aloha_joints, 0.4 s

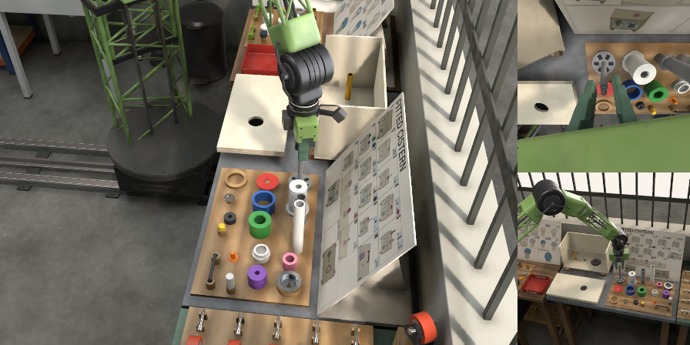R joints 4 57 86 0 37 -66, 973 -66 915, 0 0 -100, 88 -47 0, 26. Torso joints 783. Base. Camera 1702 -682 1819, -58 39 -71, 58 82 -2
[0.072, 0.996, 1.508, -0.003, 0.638, -1.152, 0.25, 0.783, 0.000, 0.000, 0.000]

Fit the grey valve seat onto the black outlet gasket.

[0.072, 1.024, 1.508, -0.003, 0.608, -1.151, 0.26, 0.783, 0.000, 0.000, 0.000]
